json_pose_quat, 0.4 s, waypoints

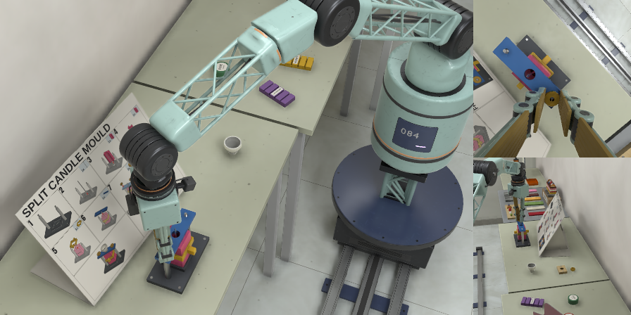R 936 -466 145, 0 0 -100, 79 61 0, 26. Base. Camera 1635 -8 1419, -61 -24 -76, -37 93 0
{"arm": {"position": [0.936, -0.466, 0.145], "rotation": [0.002, -0.439, -0.898, 0.001], "gripper": 0.026}, "base": [0.000, 0.000, 0.000]}

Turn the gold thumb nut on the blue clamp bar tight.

{"arm": {"position": [0.935, -0.466, 0.145], "rotation": [0.002, -0.702, -0.712, 0.000], "gripper": 0.014}}
